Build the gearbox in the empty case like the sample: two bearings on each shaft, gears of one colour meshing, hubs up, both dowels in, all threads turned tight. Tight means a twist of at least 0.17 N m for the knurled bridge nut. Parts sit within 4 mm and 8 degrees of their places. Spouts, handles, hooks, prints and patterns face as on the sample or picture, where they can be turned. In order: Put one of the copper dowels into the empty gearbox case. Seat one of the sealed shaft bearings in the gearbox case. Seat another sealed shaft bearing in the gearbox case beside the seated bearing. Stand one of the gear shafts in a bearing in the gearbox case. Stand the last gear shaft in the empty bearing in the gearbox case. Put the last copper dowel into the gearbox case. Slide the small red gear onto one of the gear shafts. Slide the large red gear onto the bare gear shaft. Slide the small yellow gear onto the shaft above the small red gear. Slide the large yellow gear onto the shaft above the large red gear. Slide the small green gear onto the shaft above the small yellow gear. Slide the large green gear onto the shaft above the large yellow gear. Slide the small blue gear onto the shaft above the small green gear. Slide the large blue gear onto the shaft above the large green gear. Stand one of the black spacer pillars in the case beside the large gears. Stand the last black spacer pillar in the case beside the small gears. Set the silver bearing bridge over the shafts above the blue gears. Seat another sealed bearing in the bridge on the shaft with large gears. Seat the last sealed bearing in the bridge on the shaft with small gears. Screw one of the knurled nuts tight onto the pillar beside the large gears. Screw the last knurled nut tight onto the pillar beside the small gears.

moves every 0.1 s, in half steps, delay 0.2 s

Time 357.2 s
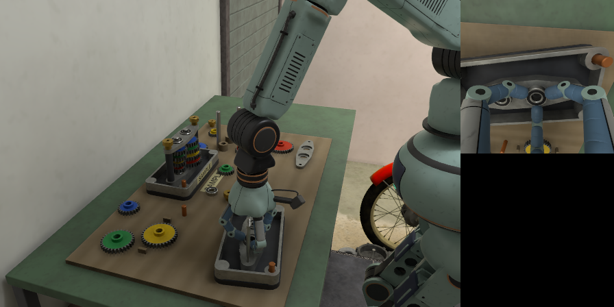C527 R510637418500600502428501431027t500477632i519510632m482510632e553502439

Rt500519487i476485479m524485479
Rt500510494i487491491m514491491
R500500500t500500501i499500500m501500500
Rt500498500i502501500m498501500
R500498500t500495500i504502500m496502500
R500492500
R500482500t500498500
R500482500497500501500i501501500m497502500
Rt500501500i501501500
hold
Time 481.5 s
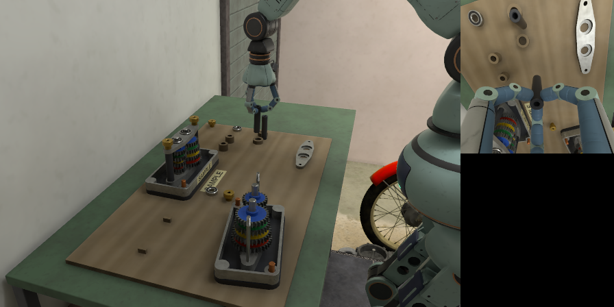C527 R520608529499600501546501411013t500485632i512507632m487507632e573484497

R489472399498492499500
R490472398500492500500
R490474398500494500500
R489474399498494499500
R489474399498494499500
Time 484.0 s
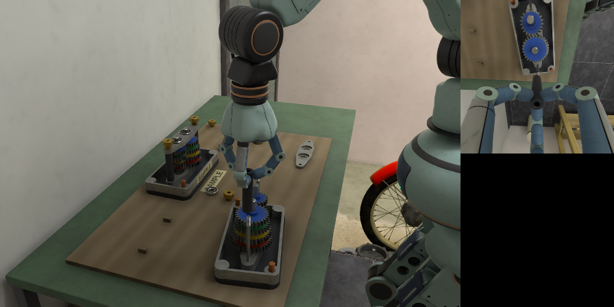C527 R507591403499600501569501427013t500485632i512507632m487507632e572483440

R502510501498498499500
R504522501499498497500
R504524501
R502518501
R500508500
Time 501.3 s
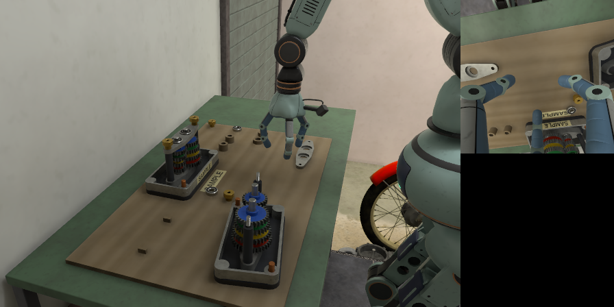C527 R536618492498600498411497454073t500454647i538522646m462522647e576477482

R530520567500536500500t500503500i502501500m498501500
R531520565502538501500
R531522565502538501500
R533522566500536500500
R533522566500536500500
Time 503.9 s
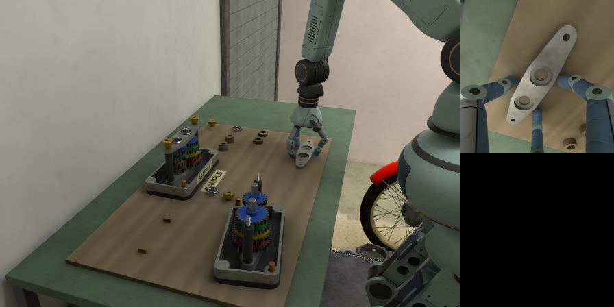C527 R556642535496600502406496533071t500457646i538522646m462522646e574496515

Rt500505500i496498500m504498500
Rt500499500i496498500m501500500
Rt500501500i500499500
Rt500505499i496497499m506496499
Rt500511498i491494498m511493497
Rt500513497i486491496m515490496
Rt500513497m512491496
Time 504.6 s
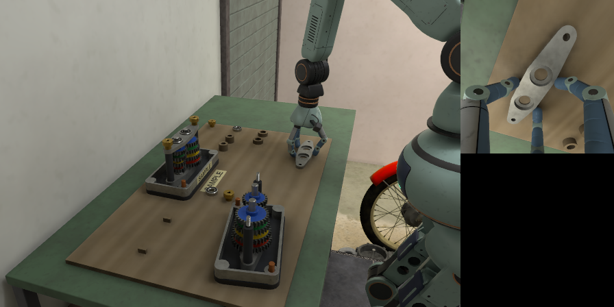C527 R556642535496600502406496533061t500461647i533519646m467520646e574496515

Rt500515496i490491497m510490497
Rt500514497i492492498m509492497
hold
R500502500
R500500500
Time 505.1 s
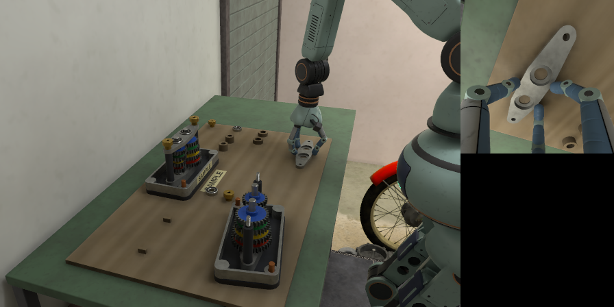C527 R556641535496600502406495533048t500462647i524517645m477518645e574495515

R500498500i494492497m504492497
R501494498
R501486498
R502482501i496491497m503491498
hold
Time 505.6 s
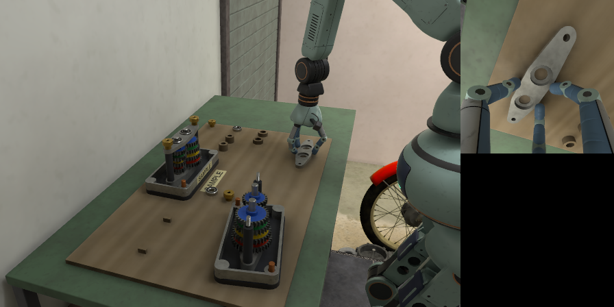C527 R556640535496600502406496533047t500462647i522518645m478518644e575494514

R500496500
hold
Ri497490497m503490498
R499498497
R494492487
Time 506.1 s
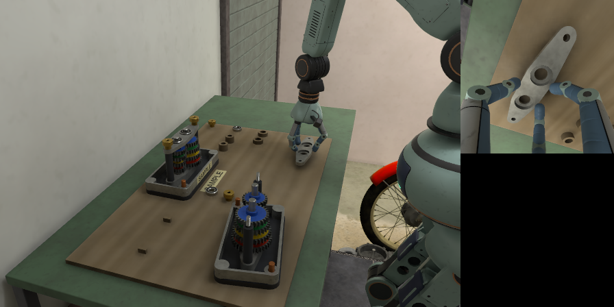C527 R556639535496600502406496533047t500462647i522518645m478518645e576493514

R487486472500498500500
R477476448
R470466428501496503500
R466460416
R462456408500496500500t500514496i498489497m502490498
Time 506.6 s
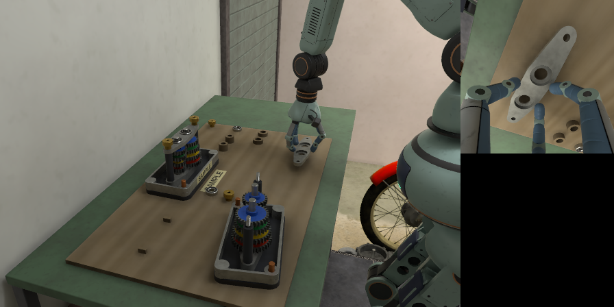C527 R550633522495600503405494531047t500462647i522517645m478517645e574488505

R459456407500496500500
R459456407499496502500
R460458408499496502500
R460458408499496502500
R460458410m500490498
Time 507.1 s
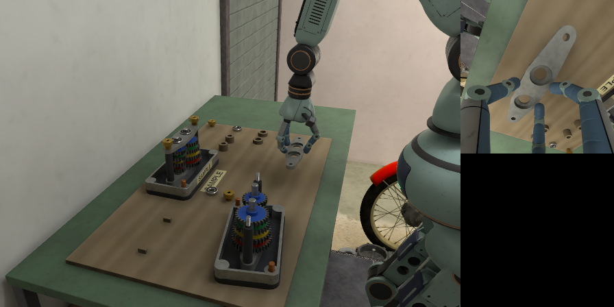C527 R540622499494600503404493528047t500462647i523517645m478517645e575479486

R460458410499496502500
R460458408
R458458409499496502500
R459458407499496502500
R459460407497496501500
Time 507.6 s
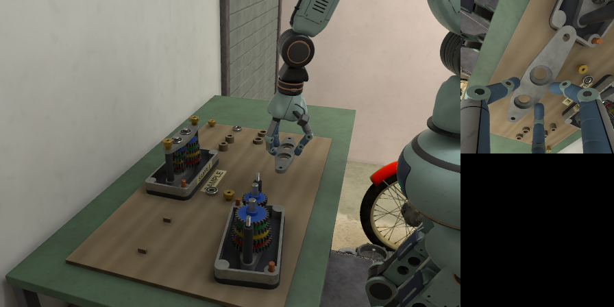C527 R529610474493600504403492525047t500461647i522517644m478517645e579473471

R459464407497496501500i499489498m500490498
R457466406499496502500
R457468404499496502500
R459472405499496502500
R457482404499494502500
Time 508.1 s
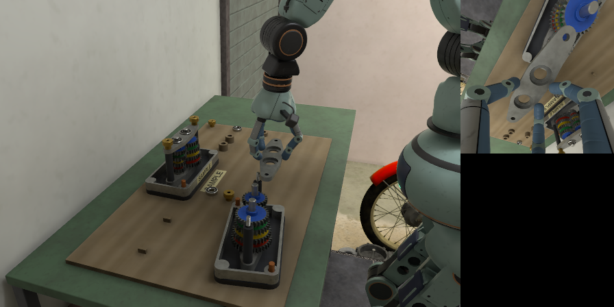C527 R518600447491600503403491521047t500461647i522517645m478517645e580473460

R459494411
R470516433499498502500i500489497m499490498
R482530459499498502500
R492522482
R498506495
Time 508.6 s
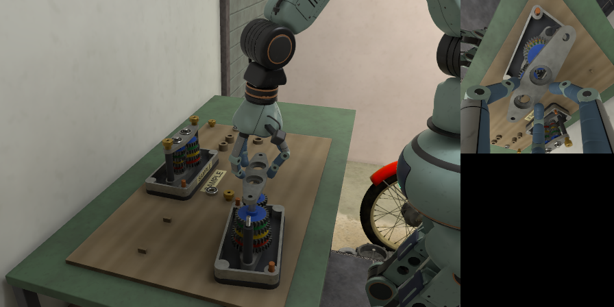C527 R509602427490599504402490518047t500461647i522516644m478516645e573479450

hold
hold
R500512500498498499500
R500526500499498497500
R500526500
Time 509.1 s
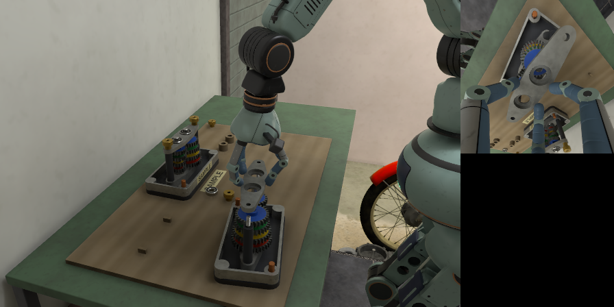C527 R509604426490599503402490517047t500461647i522516644m477516645e572480449

R500518500
R500508500
hold
R500500500
hold
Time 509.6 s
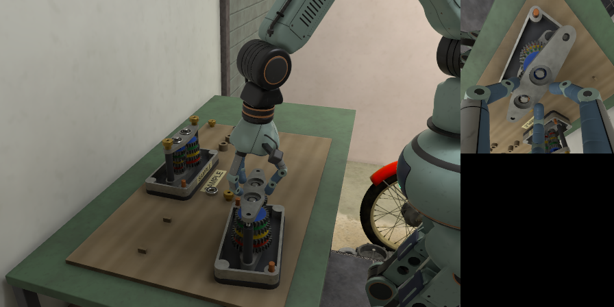C527 R509608426491600503402491517047t500461647i522516644m477516645e570483448

R502502501
R502516501
R500528500
R498522499
R500506500
hold
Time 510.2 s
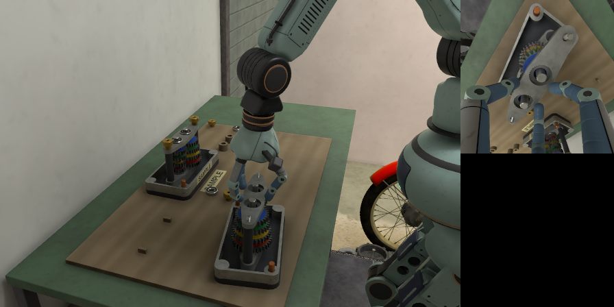C527 R509612426491600503402491517047t500461647i522516644m477516644e567485448

hold
R500502500t500512497i500492499m501496499
Rt500504499i500497500m500497500
Rt500499500i501501500m499500500
Rt500496500i503501500m497501500
Rt500495500i505503500m495502500
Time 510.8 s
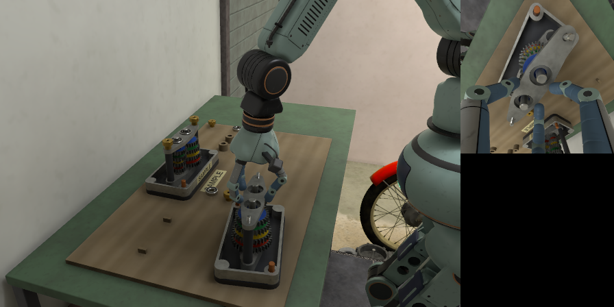C527 R509612426491600502402491517048t500460647i523517644m478517644e567485448

Rt500495500i512504502m488505502
Rt500499500i512504502m489503502
Rt500502500i508502502
R500498500t500503500
R500492500
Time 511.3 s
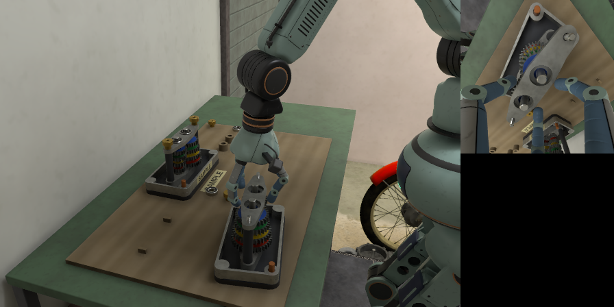C527 R509613426491600502402491517067t500457647i535521646m465521646e567485448

R500484500m499500500
R500474500
R500468500
R498478499
hold
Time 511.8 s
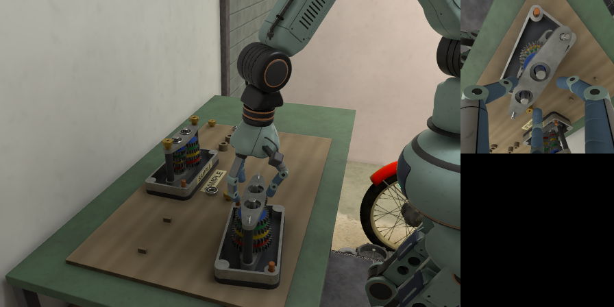C527 R509607426491600502402490517067t500458647i536521647m465521646e570482449

R500500500
hold
R500496500
R500476500
R500458500
R500468500
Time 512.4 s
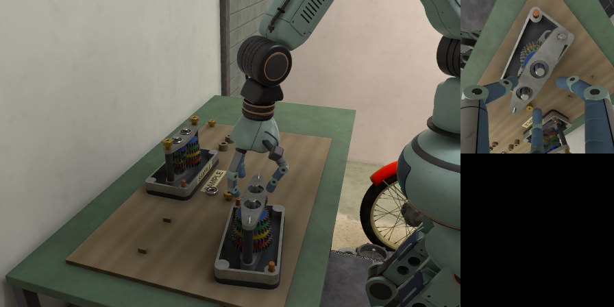C527 R509606426491600503402491517067t500458647i536521647m465521646e571481449

hold
hold
hold
Ri501500500m499500500
Rt500494502i505502502m494503502
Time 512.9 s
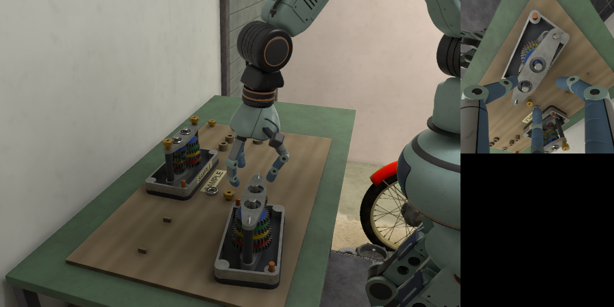C527 R509600426491600502402491517067t500458647i536521647m464521646e573479450

Rt500482503i517509503m483510503
Rt500470502i527515502m473516502
Rt500466497i529517498m472517498
Rt500478497m480511497
hold
Rt500497499m496502499
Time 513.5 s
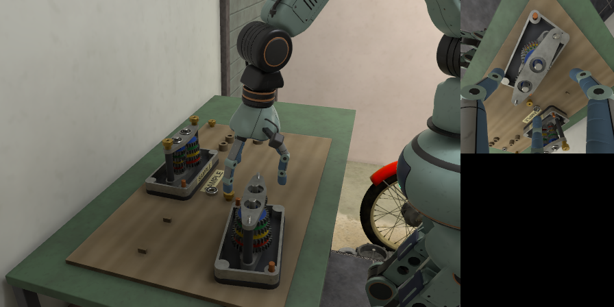C527 R509600426491600502402491517135t500423648i565538649m435538648e573479450

hold
Rt500506500i496498500m504498500
R498500506
R496500511t500505500i496498500
R494502517499500497500t500503499i497498499m503498499
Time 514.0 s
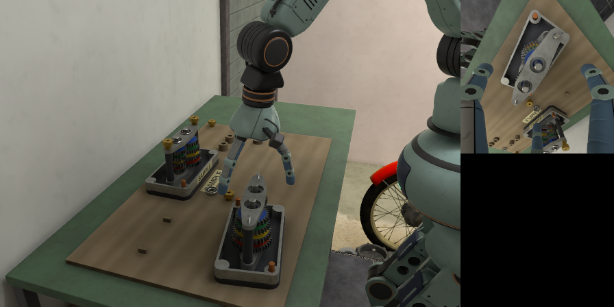C527 R509600426491600502402491517142t500421647i568540647m431539647e573479450

R493502519t500503500i497498500m503498500
R490504522i497498500m504498500
R488502525500498500500t500503500i496497500m504498500
R487502529t500503500m504498500
R486504531t500503500i496498500m504498500
